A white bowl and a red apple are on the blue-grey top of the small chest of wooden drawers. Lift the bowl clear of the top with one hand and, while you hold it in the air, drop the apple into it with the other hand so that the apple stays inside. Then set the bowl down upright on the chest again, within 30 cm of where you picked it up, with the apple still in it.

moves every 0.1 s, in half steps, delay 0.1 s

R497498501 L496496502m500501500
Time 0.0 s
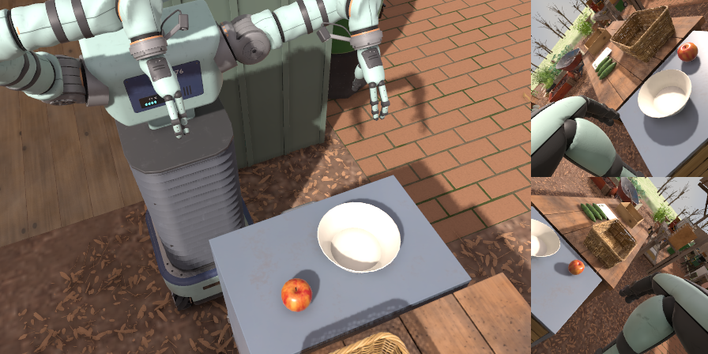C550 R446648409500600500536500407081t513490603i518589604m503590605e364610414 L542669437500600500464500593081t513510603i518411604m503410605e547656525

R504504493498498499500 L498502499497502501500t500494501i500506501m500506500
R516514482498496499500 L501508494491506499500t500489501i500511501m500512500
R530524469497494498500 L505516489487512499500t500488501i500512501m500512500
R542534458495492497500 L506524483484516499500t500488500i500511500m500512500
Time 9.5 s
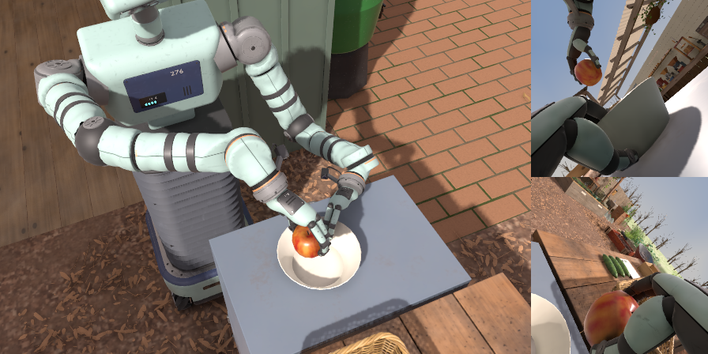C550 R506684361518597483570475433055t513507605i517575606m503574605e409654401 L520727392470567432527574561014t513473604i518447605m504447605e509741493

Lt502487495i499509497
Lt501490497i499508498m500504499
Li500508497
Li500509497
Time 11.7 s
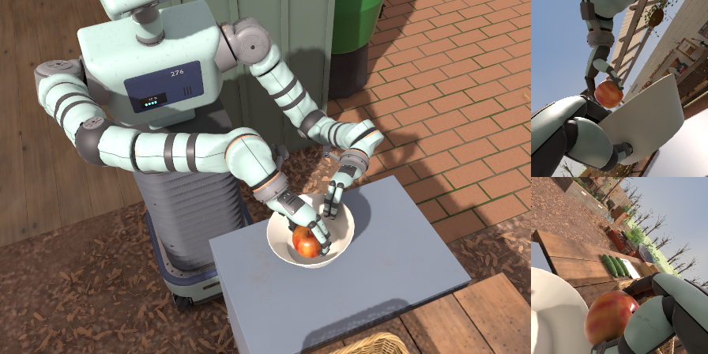C550 R506684361518597483570475433055t512507605i518575606m504574605e409654401 L520707392470567432527574561000t512464602i518455604m503451604e518735490

R511520570
R512538568
R508552547
R501560524
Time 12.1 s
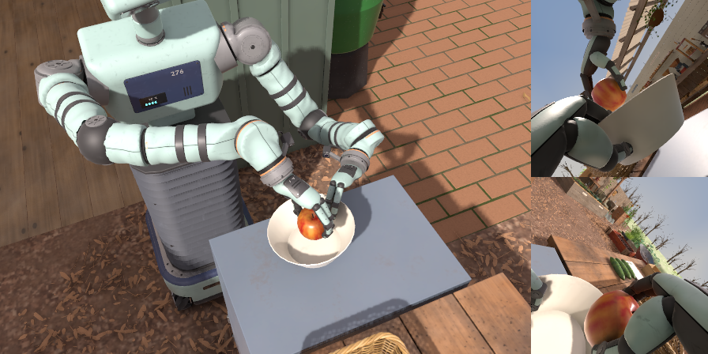C550 R510689375518597483570475433055t512507604i518575606m504574605e410654402 L521707392470567432527574561000t512464602i518455604m503451604e518735490

R498552511
R497538505t501514499i499491500m500496499
R495516504t500505500i500497500m500498500 Lt505487494
Rt500499500i500501500m500501500
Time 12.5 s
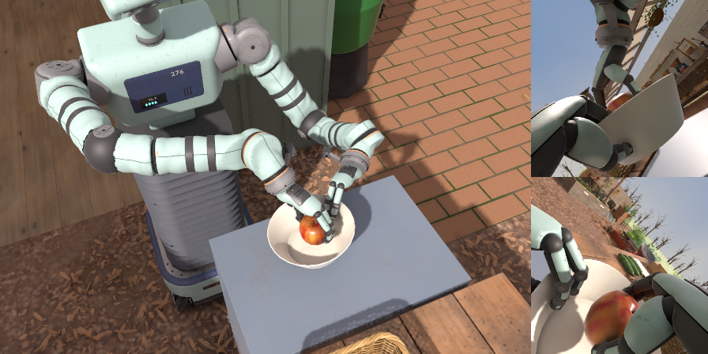C550 R511701378518597483569475432056t512507604i518575606m504574605e411660401 L521708392470567432527574562000t512464602i518455604m503451604e518735490

R496494502t500499500i500501500
Rt500499500i500502500m500502500
Rt500499500i500502500m500503500
Rt500494500i500506500m500506500
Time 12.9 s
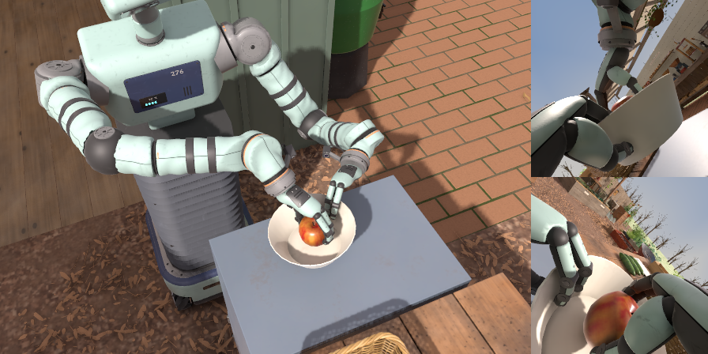C550 R511702378518597483570475433060t512504604i518577606m503576605e411661401 L521707392470567432527574561000t513464602i518455604m503451604e518735490

Rt500492500i500506500
Rt501494500i500503500
Ri500499500 L496494502497500501500
hold
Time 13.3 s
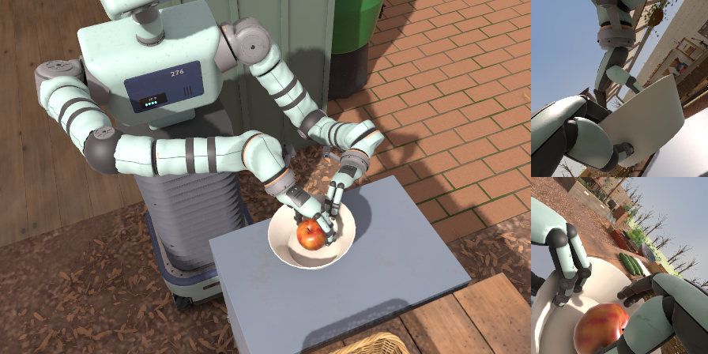C550 R511702378518597483570475433073t512497604i518583606m503581605e411661401 L521708392470567432527574562000t513465602i518455604m503451604e518735490

Rt500501500
hold
R496492502
R496490502
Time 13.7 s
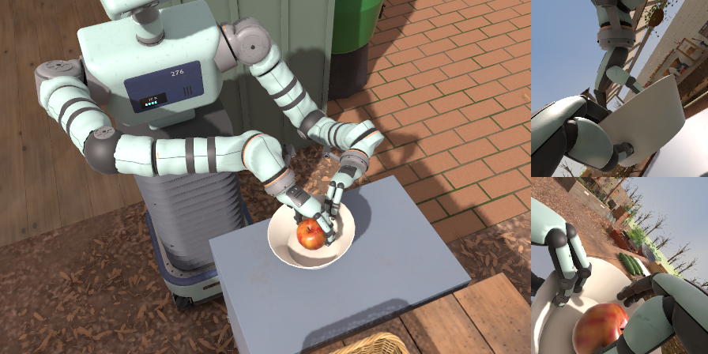C550 R511702378518597483570475432072t513497604i518581606m503581605e411661401 L520708392470567432527574561000t513465602i518455604m503451604e518735490

Lt505485494i499507498
hold
hold
R490468501t500495500i500505500m500506501e497482501 L496496502
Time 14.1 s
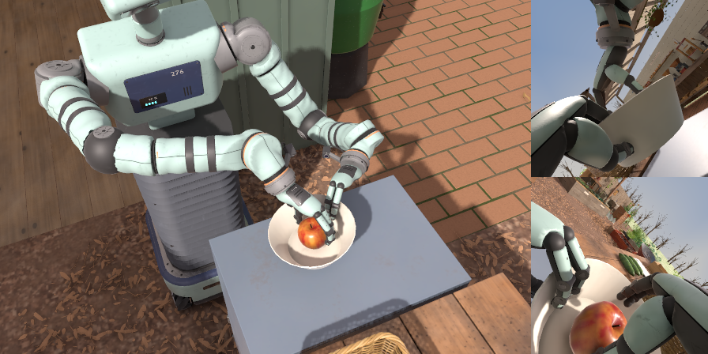C550 R511701378518597483570475433072t513497604i518581606m503581605e411660401 L520708392470567432527574561000t513465602i518455604m503451604e518735490

R481442500t500493499i500506499e488466497 L496502502
R462430498t500495499m500505500 L496518502
R440432494 L498534503
R424444491 L497546501
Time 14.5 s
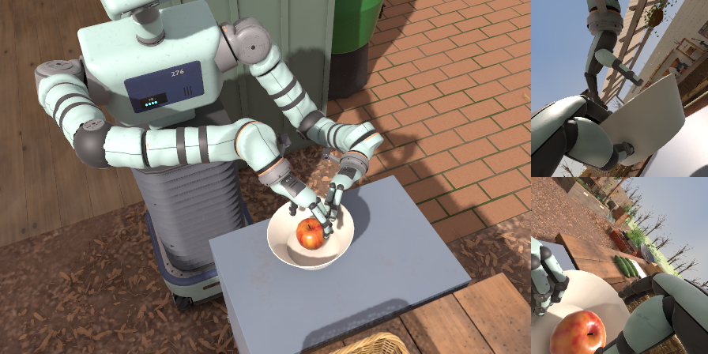C550 R507691377518597483570475433081t513491604i518587605m503587606e407654400 L520710392470567432527574561000t513465603i518455604m503451604e517736491

R413458489 L497552501
R413472489 L497550501e471516501
R417482489 L498540503e475512499
R428488491 L498528503t506485493e485508498
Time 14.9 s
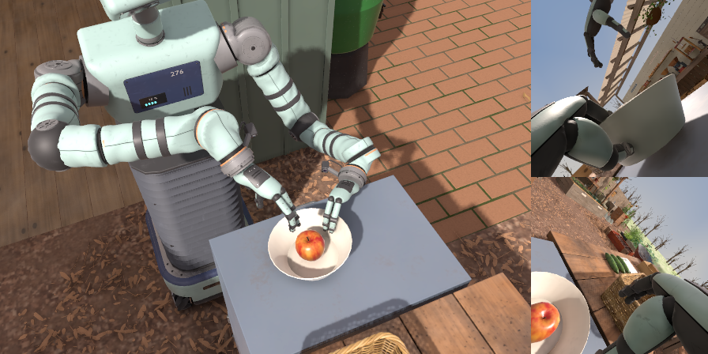C550 R490682375519597483569475433081t513491604i518587605m503587605e390648393 L520722391470567432527574561000t513465603i518455604m503451604e511740493

R441492492 L498518503e492504498
R465496495 L499508502e495502497
R487498499
Lt503486493i498509496
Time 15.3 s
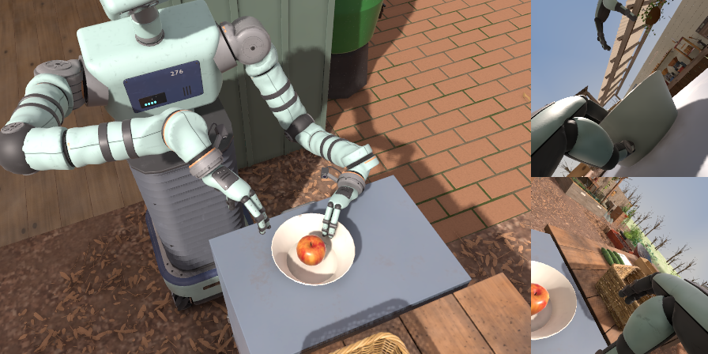C550 R478681373518597483569475433081t513491604i518587605m503587605e378647391 L520727392470567432527575561000t515465602i518454605m503452604e509741493

hold
hold
hold
L499496502
hold
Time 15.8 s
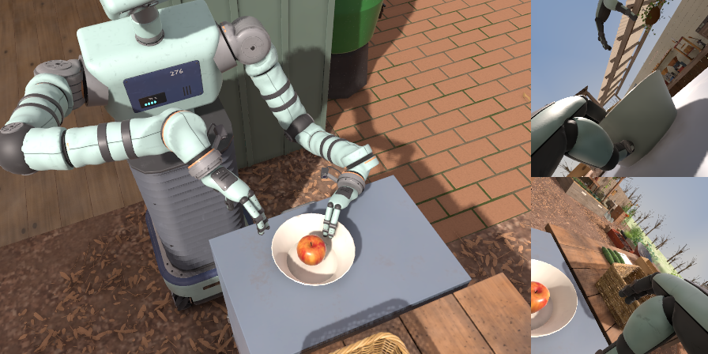C550 R477681373518597483570475433081t513491604i518587605m503587605e378647391 L520727392470567432527574561000t515464602i517454604m503452604e509741493

hold
hold
R496496502 Lt502487494i500508496
L499496502
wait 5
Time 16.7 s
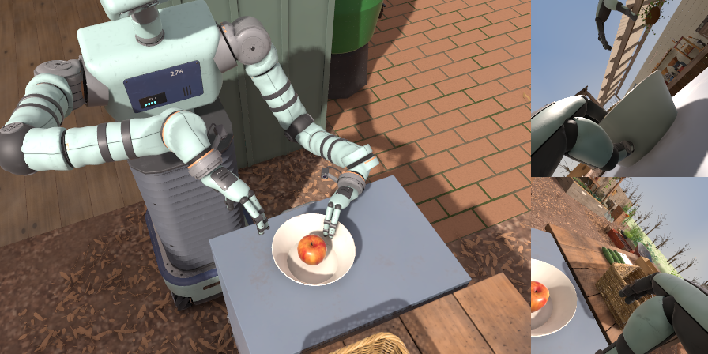C550 R477681373518597483570475433081t513491604i518587605m503587605e378647391 L521727392470567432527574561000t514464602i517454604m503452604e509741493

hold
L497496501500500500500t501489496i500507498m501503499
Lt500496498i500503499m500501499
Lt500501500i500499500m500499500
Li500499500
Lt500501500i500498500m500498500
Lt500502500i500498500m500497500
Li500498500m500498500
Lt501502500
L498494503t500503500i500498500m500499500
L501480510t500507501i500495500m500497500
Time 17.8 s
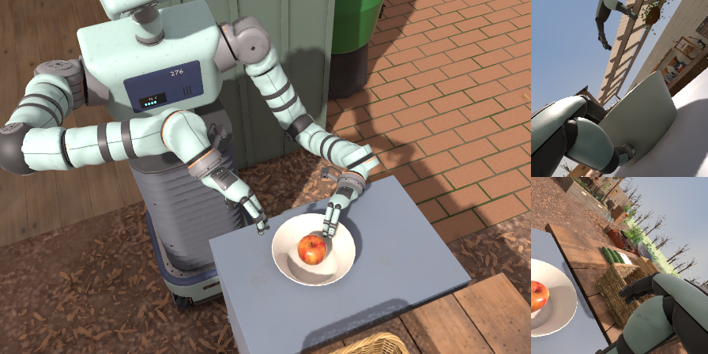C550 R477681373518597483570475433081t513491604i518587605m503587605e378647391 L520727392470567432527574561006t514468602i517450604m503448604e509741493

L505464519t499507502i501496501m500497501
L510442530t499510502i501493501m500494501
L515426540t499506501i501496501m500496501
L519424549t499509500i500492500m500492500
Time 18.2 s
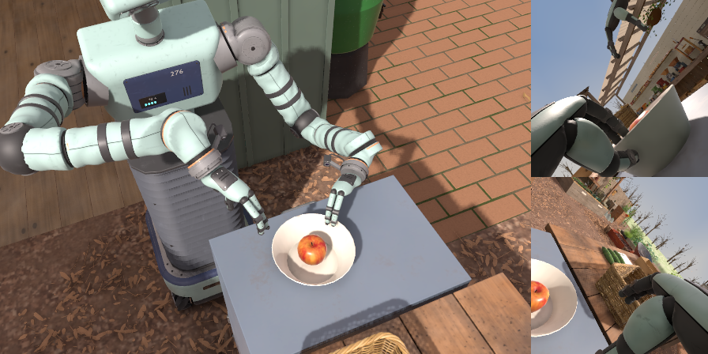C550 R477681373518597483570475433081t513491604i518587605m503587605e378647391 L523717397470567432527574561020t513476604i518444605m503444605e513740496

L521428557t500502500i500498500m500499500e542476528
L522440560t500506500i500494500m500494500e533478530
L523454559t500507500i500493500m500494500e527480536
L521466553e521484534
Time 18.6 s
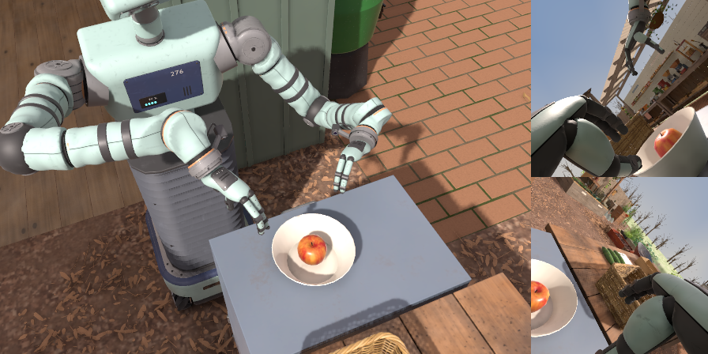C550 R477681373518597483570475433081t513491604i518587605m503587605e378647391 L528704409470567432527574561031t513482604i518439605m503439605e522735503

L517476545i500496500e516488528
L508486529e507492516
L501492510
hold
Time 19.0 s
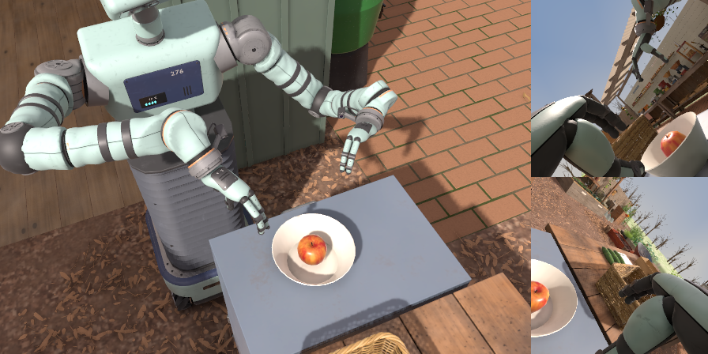C550 R477681373518597483570475433081t513491604i518587605m503587605e378647391 L532700417470567432527574561041t512487604i518433605m503434605e526732510

hold
hold
hold
hold
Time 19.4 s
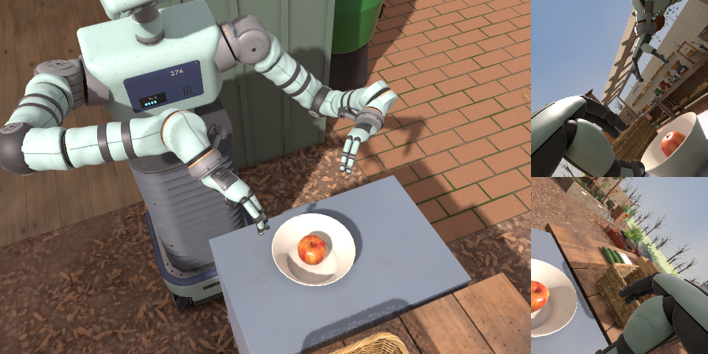C550 R477681373518597483570475433081t513491604i518587605m503587605e378647391 L532700417470567432527574561042t512488604i518433605m503434605e526732510

hold
hold
hold
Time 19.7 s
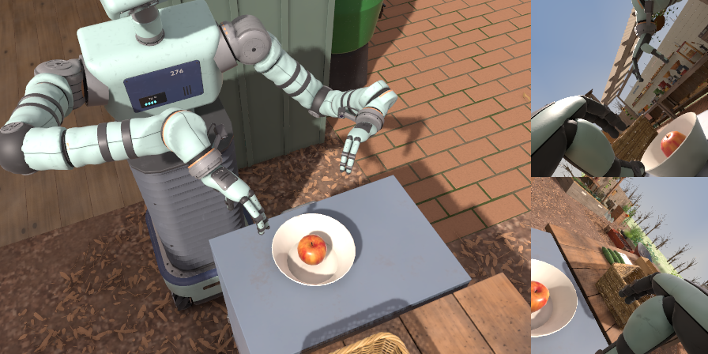C550 R477681373518597483570475433081t513491604i518587605m503587605e378647391 L532700417470567432527574561042t512488604i518433605m503434605e526732510

hold
hold
hold
hold
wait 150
done
